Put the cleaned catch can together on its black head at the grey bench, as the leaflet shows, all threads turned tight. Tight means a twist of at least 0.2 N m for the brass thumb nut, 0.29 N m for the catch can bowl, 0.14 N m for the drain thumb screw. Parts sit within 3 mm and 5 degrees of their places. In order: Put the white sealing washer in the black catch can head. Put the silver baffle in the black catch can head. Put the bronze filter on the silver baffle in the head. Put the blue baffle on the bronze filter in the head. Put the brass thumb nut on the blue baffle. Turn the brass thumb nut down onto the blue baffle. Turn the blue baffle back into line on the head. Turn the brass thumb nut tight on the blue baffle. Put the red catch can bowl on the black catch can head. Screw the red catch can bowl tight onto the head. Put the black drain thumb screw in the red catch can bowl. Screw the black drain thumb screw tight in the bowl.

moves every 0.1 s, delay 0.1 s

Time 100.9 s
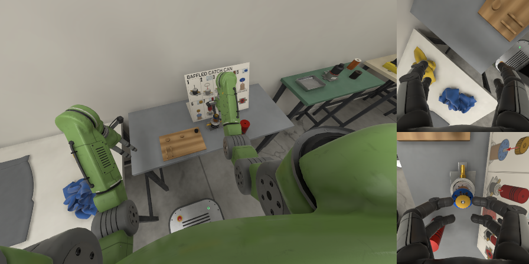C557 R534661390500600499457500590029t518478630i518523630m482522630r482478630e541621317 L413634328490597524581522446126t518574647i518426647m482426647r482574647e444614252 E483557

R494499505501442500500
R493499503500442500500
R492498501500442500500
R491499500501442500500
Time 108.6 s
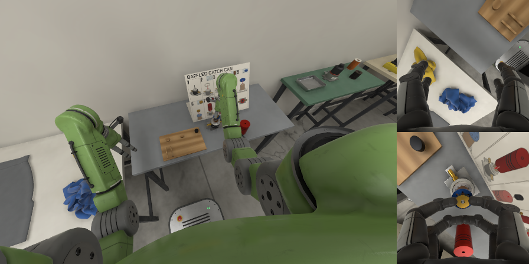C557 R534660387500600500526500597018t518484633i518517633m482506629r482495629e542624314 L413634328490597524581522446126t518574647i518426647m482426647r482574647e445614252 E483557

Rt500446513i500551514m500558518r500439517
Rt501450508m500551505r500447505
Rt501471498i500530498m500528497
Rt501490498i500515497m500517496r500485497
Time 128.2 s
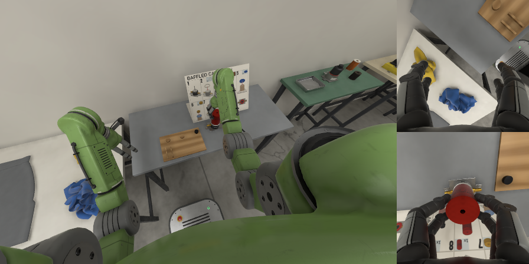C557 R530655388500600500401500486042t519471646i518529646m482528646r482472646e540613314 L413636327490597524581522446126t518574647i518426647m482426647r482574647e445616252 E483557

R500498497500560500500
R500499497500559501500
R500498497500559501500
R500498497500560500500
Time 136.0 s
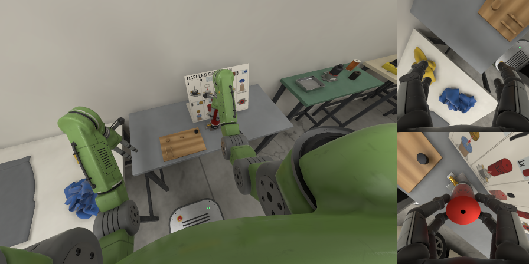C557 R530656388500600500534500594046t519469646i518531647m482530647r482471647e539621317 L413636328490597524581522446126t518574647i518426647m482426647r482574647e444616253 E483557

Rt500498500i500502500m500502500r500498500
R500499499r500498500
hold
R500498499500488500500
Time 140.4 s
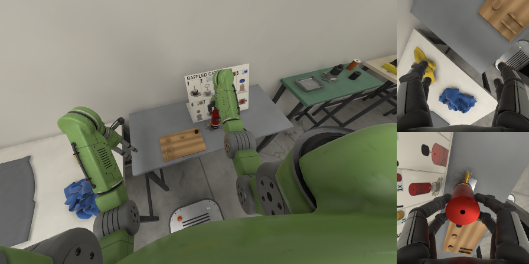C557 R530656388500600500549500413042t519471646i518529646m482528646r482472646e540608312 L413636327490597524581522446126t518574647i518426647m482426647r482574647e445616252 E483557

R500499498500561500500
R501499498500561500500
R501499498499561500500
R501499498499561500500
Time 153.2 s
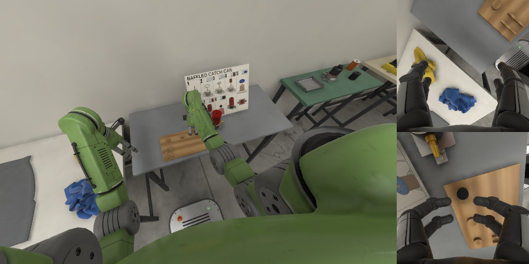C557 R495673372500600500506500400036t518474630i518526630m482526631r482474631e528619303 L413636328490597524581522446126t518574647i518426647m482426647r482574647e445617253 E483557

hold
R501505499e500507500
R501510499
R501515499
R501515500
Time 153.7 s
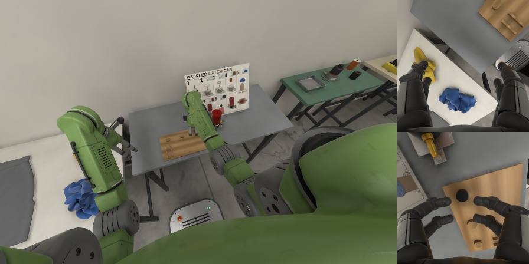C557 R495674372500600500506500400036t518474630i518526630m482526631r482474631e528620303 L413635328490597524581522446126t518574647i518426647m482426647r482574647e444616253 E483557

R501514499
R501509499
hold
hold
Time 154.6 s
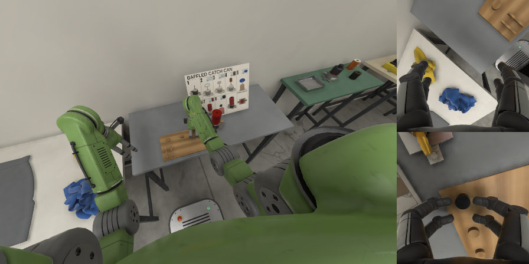C557 R495680372500600500506500400032t518475630i518524630m482525631r482476631e528622303 L413635328490597524581522446126t518574647i518426647m482426647r482574647e444616253 E483557

Rt500502499i500496499m500496499r500504499
Rt500500502i500500502m500500502r500500502
R501500499t500506501i500496501m500496501r500504501
Rt500504501m500496501r500504501
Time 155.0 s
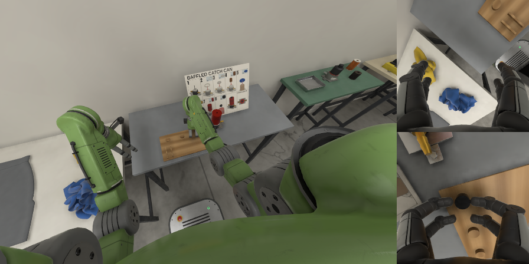C557 R495680372500600500506500400027t518477630i518520630m482521630r482479630e528622303 L413635328490597524581522446126t518574647i518426647m482426647r482574647e444616253 E483557

Rt500505500i500496500m500495500r500505500
Rt500499500i500499500m500498500r500502500
Rt500502498i500495498m500496498r500504498
Rt500505496i500490495m500492495r500508495
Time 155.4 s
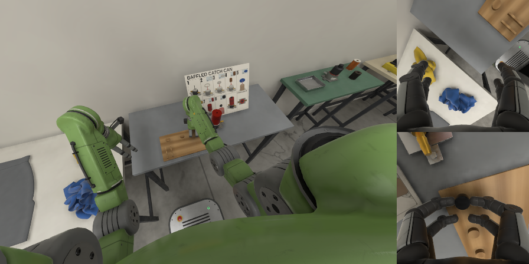C557 R495680372500600500506500400023t518480631i518519631m482517631r482483631e528622303 L413635328490597524581522446126t518574647i518426647m482426647r482574647e444616253 E483557

Rt500508496i500488494m500489494r500511494
hold
Rt500509497i500487495m500494498r500506498
Rt500510496
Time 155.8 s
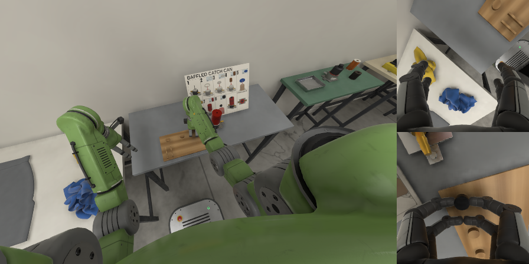C557 R495680372500600500506500400020t518481630i518517630m482507625r482493625e528622303 L413635328490597524581522446126t518574647i518426647m482426647r482574647e444616253 E483557

Ri500486494m500497500r500503500
R500497499t500509496i500487494m500498500r500502500
R501490499501498500500t500507497i500489495m500500501r500500501
R503481499502495501500t500506497i500491496m500502501r500498501
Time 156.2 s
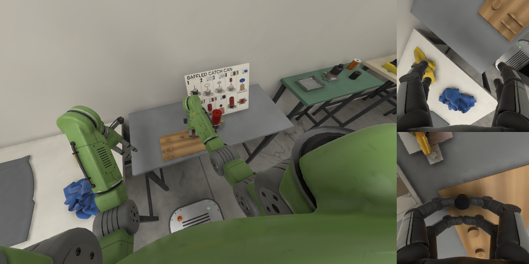C557 R495680372500600500506500400019t518482631i518517631m482507626r482494626e528622303 L413635328490597524581522446126t518574647i518426647m482426647r482574647e444616253 E483557

R507475500506490502500t500505498i500493497m500504502r500497502
R511471501511483503500t500504498i500494498m500504502r500496502
R514472500516477502500t500503499i500495498m500504502r500496502
R516474500518472501500m500503502r500496502
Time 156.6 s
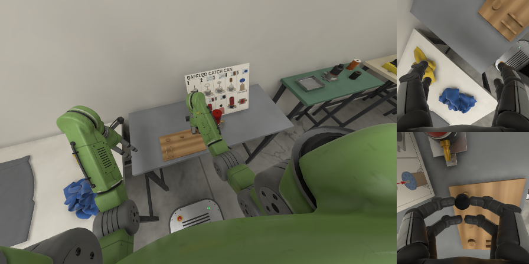C557 R498669373496599512525513404020t518481631i518518631m482510628r482490628e531622298 L413635328490597524581522446126t518574647i518426647m482426647r482574647e445616253 E483557

R519475501518465497500i500495498
R523475502517458492500t500504498i500494497m500501500r500499500
R525477504513453486500t500505498i500492497m500498499r500502499
R528479505508451482500t500506497i500491496m500497498r500503498
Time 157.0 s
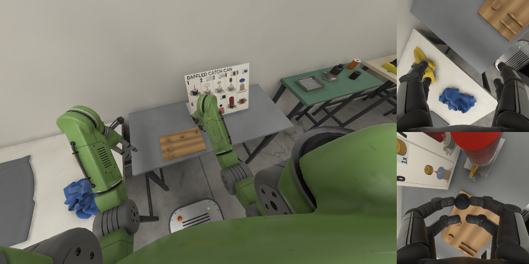C557 R506658375489594532572530437021t518481631i518518631m482512629r482488629e538624287 L413635328490597524581522446126t518574647i518426647m482426647r482574647e444616253 E483557

R531480507500451481500t500507497i500490496m500496498r500505498
R532480508494453481500i500490495
R531481510489460484500r500502499
R529485510485468488500t500506497i500491496
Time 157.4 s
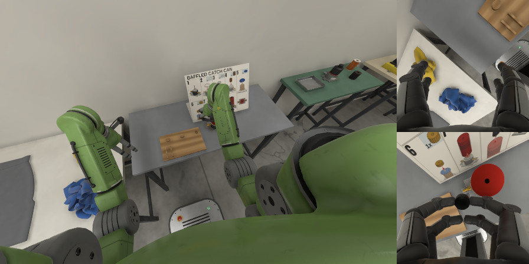C557 R519650378494597524600507500020t518481631i518517631m482509628r482492628e540617291 L413635328490597524581522446126t518574647i518426647m482426647r482574647e444616253 E483557

R526490511485476492500t500505497i500492496m500501500r500498500
R523495511487482495500i500493497m500502501r500497501
R517502510491487497500t500504498i500494498m500503502
R510507508495490499500r500498501
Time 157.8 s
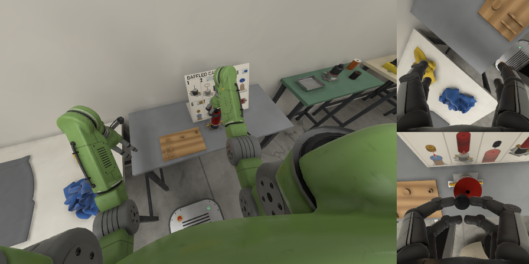C557 R530647382499600503595500532020t518481631i518517631m482510628r482491628e541603305 L413635328490597524581522446126t518574647i518426647m482426647r482574647e444616253 E483557

R505507504i500493497m500501501
R502503500500498499500
hold
Rt500505498m500500499
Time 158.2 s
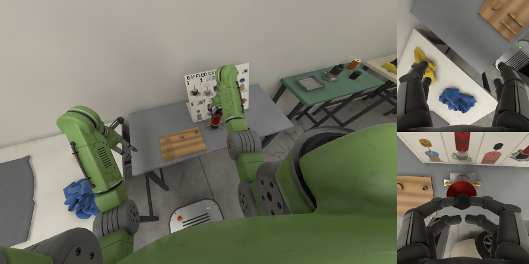C557 R532649384500600500592500538020t518481631i518517631m482511629r482489628e541601309 L413635328490597524581522446126t518574647i518426647m482426647r482574647e444616253 E483557

Rm500499499r500501500
hold
Ri500492496
R499500500t500505497
hold
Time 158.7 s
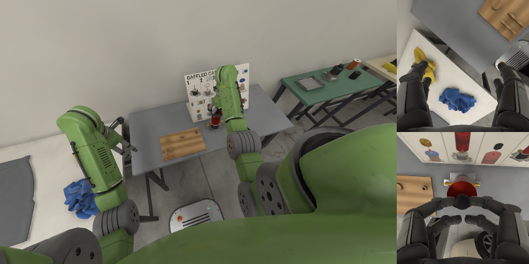C557 R532649384500600500592500538020t518481631i518517631m482510628r482490628e541601309 L413635328490597524581522446126t518574647i518426647m482426647r482574647e444616253 E483557

R499500499
R500502499
R500503499500500501500
R500502499
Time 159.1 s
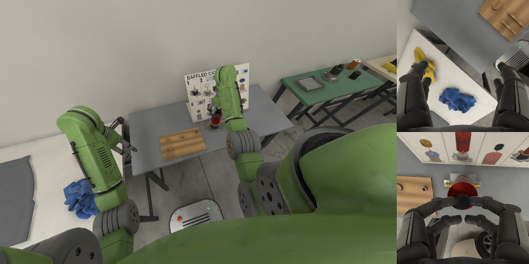C557 R531650384501600500592500538020t518481631i518517631m482510628r482490628e541602309 L413635328490597524581522446126t518574647i518426647m482426647r482574647e444616253 E483557

R500502499
R500503499
hold
hold
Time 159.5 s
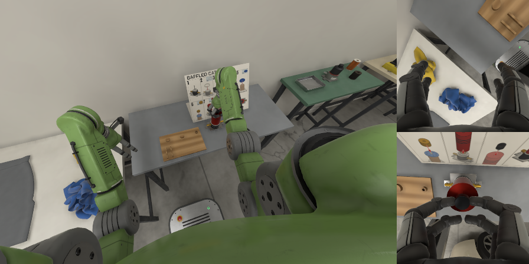C557 R531652384500600500592500538020t518481631i518517631m482510628r482490628e541603309 L413635328490597524581522446126t518574647i518426647m482426647r482574647e444616253 E483557

R500500498
Rm500499500
Rr500501500
Rt500505498i500491497
R500500498500503500500
R498500498500518500500
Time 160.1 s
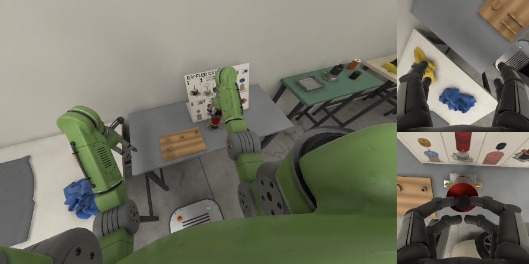C557 R531652384500600500593500538020t518481631i518517631m482509628r482491628e541603309 L413635328490597524581522446126t518574647i518426647m482426647r482574647e444616253 E483557

R495500498500536500500i500492497m500501500r500499500
R493500498500550500500t500504498i500493497
R492500499500558500500r500498500
R492500501500561500500m500501500
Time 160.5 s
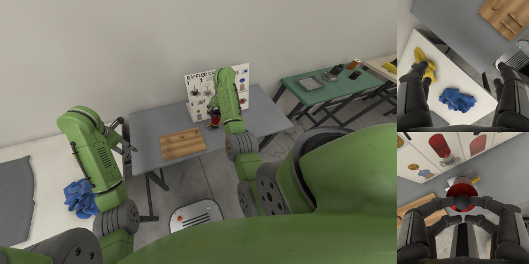C557 R529652384500600500598500482020t518481631i518517631m482510628r482490628e540605309 L413635328490597524581522446126t518574647i518426647m482426647r482574647e444616253 E483557

R492500503500561500500
R494500505500561500500t500506498i500492497m500499500r500501500
R495500506500561500500i500491496m500498499r500503499
R497500507500561500500t500507497i500490495m500497498
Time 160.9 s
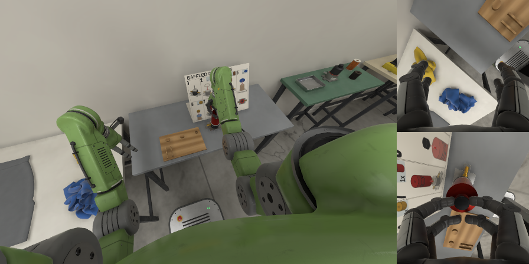C557 R526652386500600500547500412020t518481631i518517631m482510628r482490628e539609312 L413635328490597524581522446126t518574647i518426647m482426647r482574647e444616253 E483557

R499500507500561501500m500498499
R501499507500560501500i500491496
R503499507500561500500
R505500506500561500500t500506498i500492497m500501501r500499501
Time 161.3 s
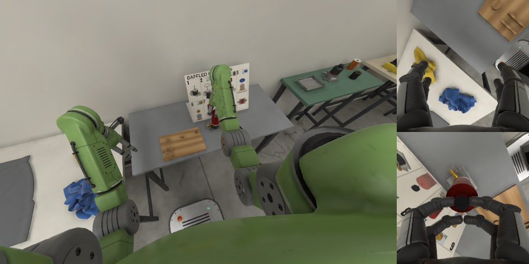C557 R526652390500600500461500408020t518481631i518517630m482508627r482492627e538612316 L413635328490597524581522446126t518574647i518426647m482426647r482574647e444616253 E483557

R506499505500561500500t500505498m500502501e502502508
R507499503500561500500i500493497r500498501e503500505
R508500501500560501500t500504498i500494497m500503501e503500503
R509500499500561501500i500494498r500497501e504501501
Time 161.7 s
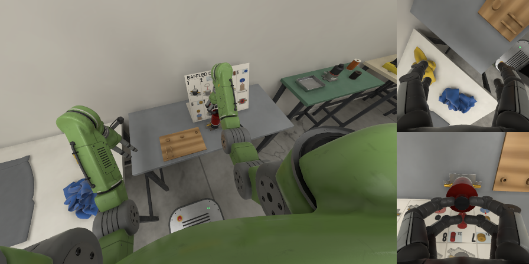C557 R528651392500600500404500473020t518481631i518517631m482510628r482491628e539613319 L413635328490597524581522446126t518574647i518426647m482426647r482574647e444616253 E483557

R509500497500561500500t500504499m500502501e504501500
R508500496500561500500i500493497r500499500
R507500494500560500500t500505498i500492496m500498499r500502499
R506500493500561500500t500506498i500491496
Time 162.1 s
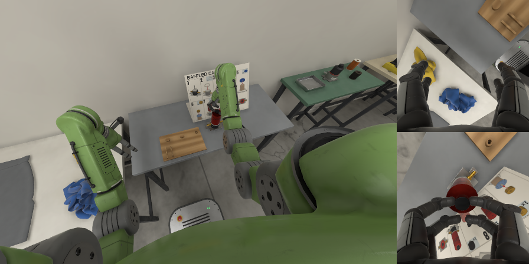C557 R532652392500600500419500558020t518481631i518517631m482512629r482489629e540614319 L413635328490597524581522446126t518574647i518426647m482426647r482574647e444616253 E483557

R505500492500561500500m500497499r500503499
R504499491500560500500t500506497
R502499490500560500500
R500499491500555500500
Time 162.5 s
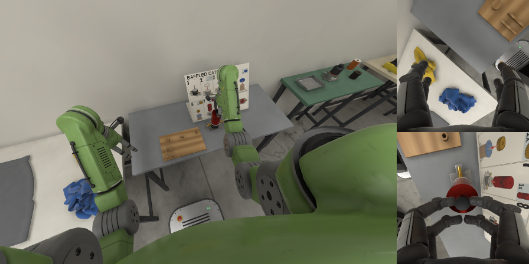C557 R534652389500600500494500600020t518482631i518517631m482509628r482492628e541617317 L413635328490597524581522446126t518574647i518426647m482426647r482574647e444616253 E483557

R499500492500546500500t500504498i500493497m500501500r500499500
R499499494500527500500t500501499i500498499
R500499497500510500500t500499500i500500501
Rt500498500i500501500m500501500r500499500
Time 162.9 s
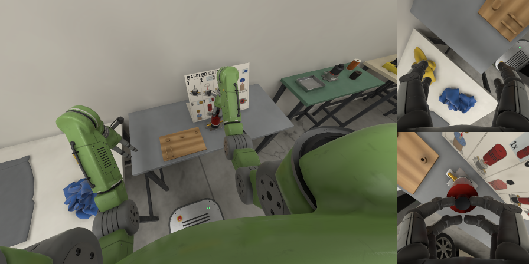C557 R533652386500600500547500588021t518481631i518518631m482509628r482491628e541617315 L413635328490597524581522446126t518574647i518426647m482426647r482574647e444616253 E483557

Rt500498500i500501500m500502500r500498500
Rt500497500i500502499m500503500r500497500
Rt500495500i500505500m500508501r500492501
Rt500497500i500506500m500510502r500490502
Rt500499500i500504500m500509502r500490502
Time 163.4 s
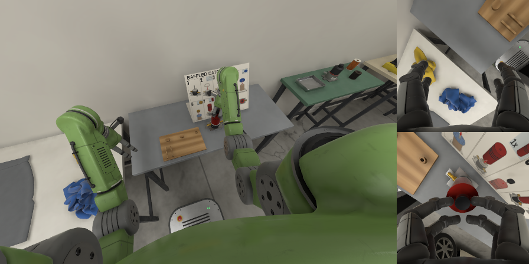C557 R534652386500600500547500588029t518477631i518522631m482514628r482486628e541617315 L413635328490597524581522446126t518574647i518426647m482426647r482574647e444616253 E483557

Rt500501500i500500499m500506502
Rr500496501
Ri500498500m500502501
R500499499500497500500
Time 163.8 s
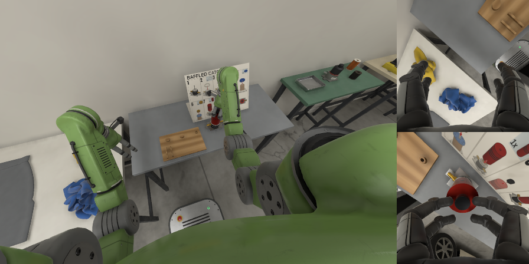C557 R534652386500600500547500588031t518477631i518523630m482521630r482478630e541617315 L413635328490597524581522446126t518574647i518426647m482426647r482574647e444616253 E483557

R501499501500481500500
R502499504500464500500
R501499506500450500500
R500499507500443500500
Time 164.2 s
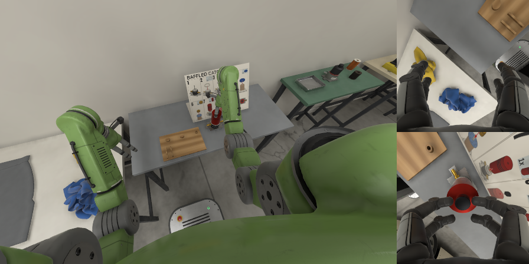C557 R534652388500600500512500599030t518477631i518523631m482522631r482478630e541616315 L413635328490597524581522446126t518574647i518426647m482426647r482574647e444616253 E483557

R498498507501440500500
R496498507501439500500
R494499505501440500500
R493499504500440500500
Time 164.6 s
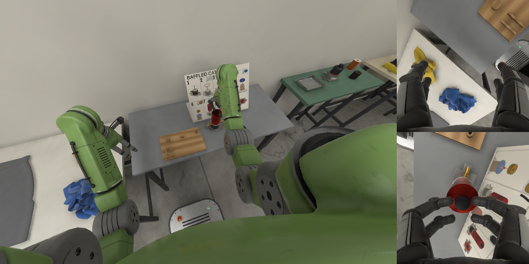C557 R533652391500600500431500572030t518477631i518523631m482522631r482478630e541612317 L413635328490597524581522446126t518574647i518426647m482426647r482574647e444616253 E483557

R492499502500439500500
R492498501501439500500
R492499498501439500500
R491499496501439500500
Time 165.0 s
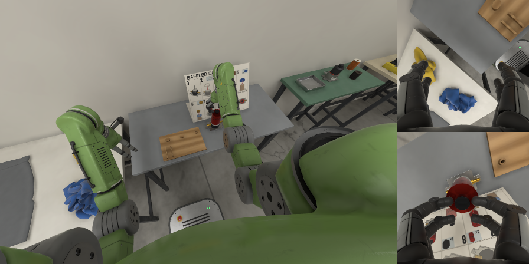C557 R529652392500600500400500491030t518477631i518523631m482522631r482478630e540608318 L413635328490597524581522446126t518574647i518426647m482426647r482574647e444616253 E483557

R492499494500440500500
R494499493500440499500
R495499492500440500500
R496499491500439500500
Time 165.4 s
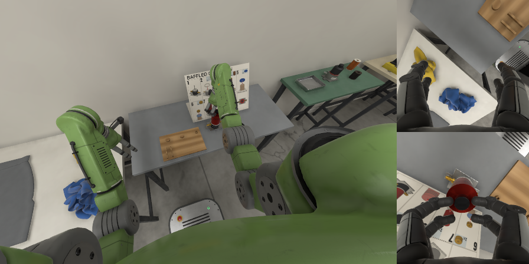C557 R526652390500600500444500417030t518477631i518523631m482522631r482478630e538605316 L413635328490597524581522446126t518574647i518426647m482426647r482574647e444616253 E483557

R499499490501439500500
R500499490500440500500
R502499490500440500500
R504499491500439500500
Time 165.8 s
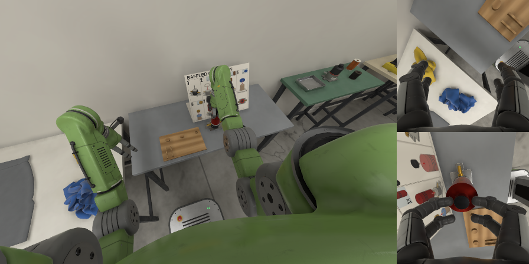C557 R525651387500600500530500405030t518477631i518523631m482522631r482478630e538602312 L413635328490597524581522446126t518574647i518426647m482426647r482574647e444616253 E483557

R506500492500439500500
R508499494500439500500
R509499495500439500500
R509499497501440500500t500504499i500497500m500497500r500502500
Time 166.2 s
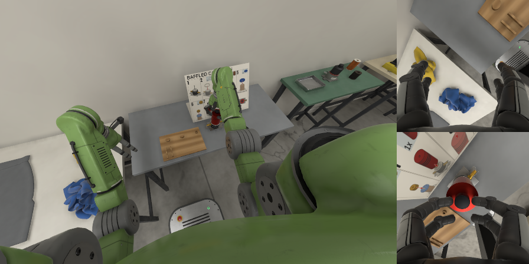C557 R528651384500600500593500464030t518477631i518523631m482522631r482478630e540599308 L413635328490597524581522446126t518574647i518426647m482426647r482574647e444616253 E483557

R508500498500446500500t500506499i500495500m500495500r500505500
R507499500500455500500t500505500i500495500e502498501
R504499500500473500500t500503500i500495500m500495500r500505500e501502502
R502499499500490500500t500498500i500499499m500498500r500502500
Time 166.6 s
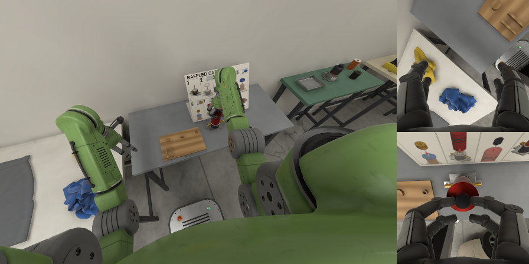C557 R531651384500600500594500535022t518481631i518519631m482518631r482482630e541595307 L413634328490597524581522446126t518574647i518426647m482426647r482574647e444615253 E483557

Rt500501498i500495497m500496498r500503498
Rt500505497i500490495m500492496r500507496
R499499499500503500500t500508496i500487494m500489494r500510495
R496499498500518500500m500492495
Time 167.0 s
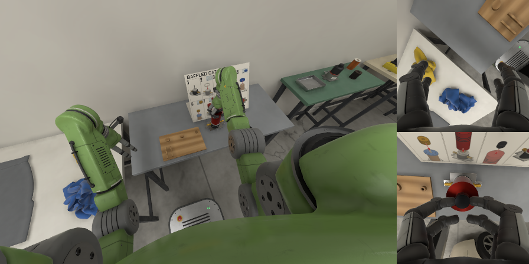C557 R532651384500600500592500538020t518481630i518518630m482512628r482487628e541596307 L413634328490597524581522446126t518574647i518426647m482426647r482574647e444615253 E483557

R494499498501536500500t500509496i500486494m500493497r500507497
R492499499500549500500r500504499
R491499500500556500500t500509496m500497500
R491499502500559500500m500498500
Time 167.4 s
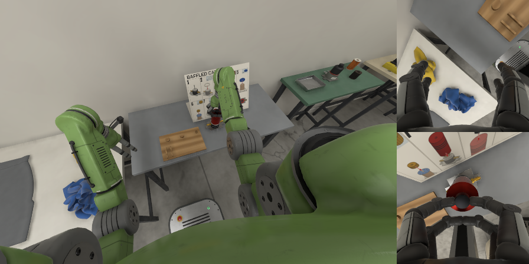C557 R529651384500600500599500484019t518482630i518517631m482506625r482493626e540598308 L413634328490597524581522446126t518574647i518426647m482426647r482574647e444615253 E483557

R492499504500560500500t500507497i500488495m500500501r500501501
R494499506500560500500t500506498i500491496m500502502r500499501
R496499507500560500500t500504498i500492497m500504502r500497502
R498500507500560500500t500503499i500494498m500505503r500496502
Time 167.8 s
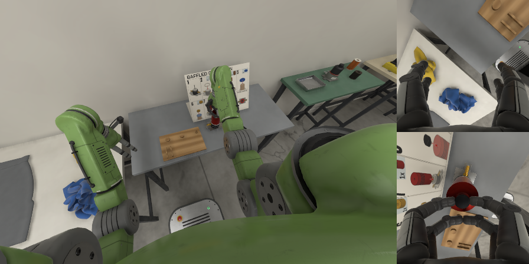C557 R526651386500600500550500414020t518482631i518518631m482507627r482492627e539602310 L413634328490597524581522446126t518574647i518426647m482426647r482574647e444615253 E483557

R500500508500560500500i500495498m500505502r500495502
R502500508500560501500t500503499i500496499
R504500507500560501500
R506500506500560500500t500505498i500494497m500499499r500501499
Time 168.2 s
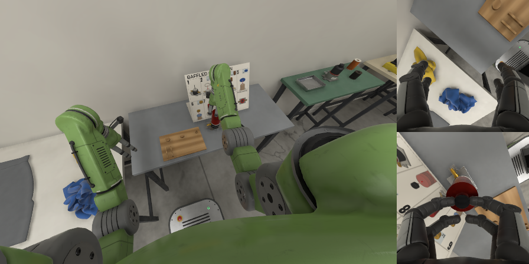C557 R526651390500600500465500406021t518481631i518518631m482512629r482488629e538606315 L413634328490597524581522446126t518574647i518426647m482426647r482574647e445615253 E483557

R507500505500560500500t500506497i500491496m500496498r500503498
R508500503500559500500t500507497i500490495m500495498r500504498
R509500501500560500500t500507496i500489495m500496498r500504498
R509500499500560500500r500503499
